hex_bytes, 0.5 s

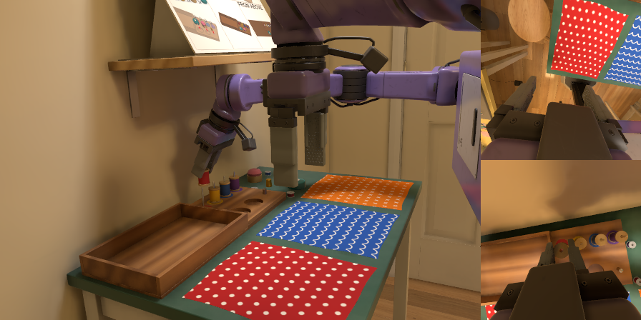R -104 253 937, -43 87 25, 49 0 87, 29. L 73 142 514, 0 100 0, 49 0 87, 94. Base. Camera 373, -1 24 97, 100 5 0

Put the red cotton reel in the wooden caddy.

8107E081A800800800BBD800800800800800800000800800800
